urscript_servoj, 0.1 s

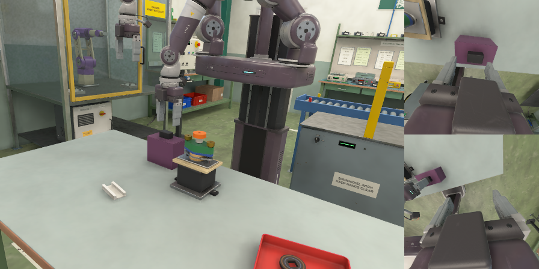R joints 36 3 29 107 -1 40 -35, 325 -385 369, 0 -1 -100, 0 -100 1, 94. L joints -49 43 32 78 0 26 50, 341 -129 172, 0 0 -100, 2 -100 0, 68. Torso joints 879. Base. Camera 1006 547 438, -75 -58 -31, -63 77 7
servoj([0.6279, 0.0585, 0.5027, 1.8717, -0.0132, 0.7025, -0.6179]) # right
rq_move(0) # right
servoj([-0.8474, 0.7572, 0.5623, 1.3649, -0.0061, 0.4556, 0.8698]) # left
rq_move(70) # left
set_torso([0.879])
set_base([0.000, 0.000, 0.0000])

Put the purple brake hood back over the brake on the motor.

servoj([-0.8643, 0.8113, 0.5605, 1.3235, 0.0020, 0.4371, 0.9378]) # left
set_base([0.000, 0.000, 0.0001])
